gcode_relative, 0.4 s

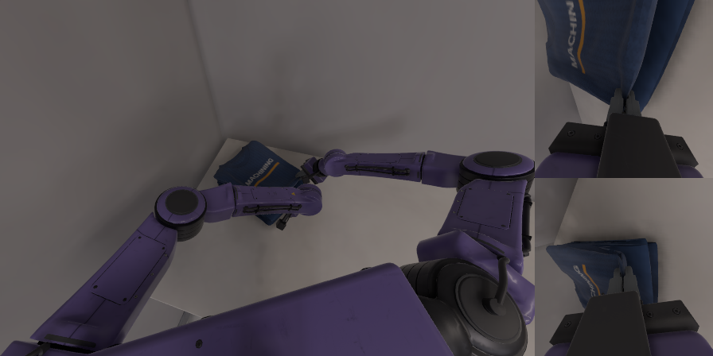R 545 -273 890, 45 33 -83, -67 -50 -55, 7. L 438 -129 889, 45 33 -83, -67 -50 -56, 9. Base. Head -14 54. Camera 121 -18 1538, 56 -14 -81, -25 -97 0

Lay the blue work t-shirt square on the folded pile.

T1 G91 G1 X-5.0 Y-4.0 Z-6.9 A-1.2 B2.1 C0.0 S5.2
T2 G91 G1 X-5.4 Y-3.5 Z-6.8 A-1.4 B2.2 C0.0 S6.4
